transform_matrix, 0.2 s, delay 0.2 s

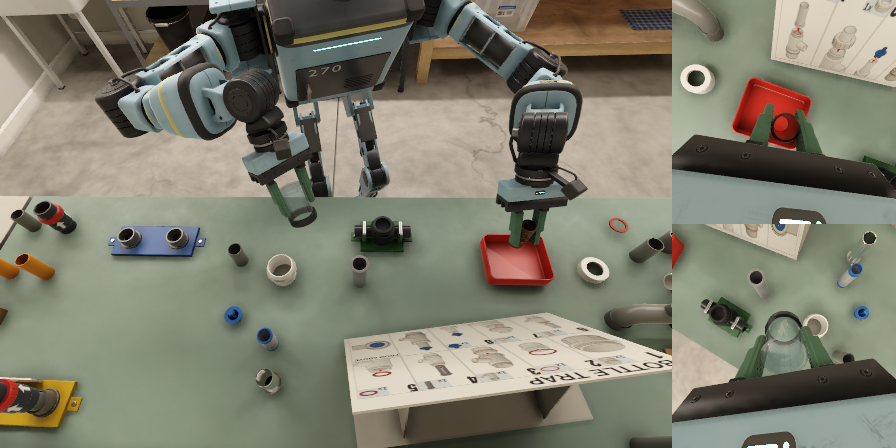R 569 -204 187, 46 15 -88, 45 -89 9, 48. L 719 220 108, 52 -8 -85, -15 -99 0, 29. Base. Camera 979 -193 738, -53 8 -85, 23 97 -5
right matrix: 0.768 0.448 0.457 0.569 0.432 -0.890 0.146 -0.204 0.472 0.085 -0.878 0.187; gripper: 0.048
left matrix: 0.842 -0.146 0.519 0.719 -0.125 -0.989 -0.076 0.220 0.525 -0.001 -0.851 0.108; gripper: 0.029
base: 0.000 0.000 0.000

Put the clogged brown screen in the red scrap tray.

right matrix: 0.768 0.448 0.457 0.569 0.432 -0.890 0.146 -0.204 0.472 0.085 -0.878 0.188; gripper: 0.037
left matrix: 0.843 -0.094 0.530 0.723 -0.082 -0.996 -0.046 0.228 0.532 -0.004 -0.847 0.085; gripper: 0.023
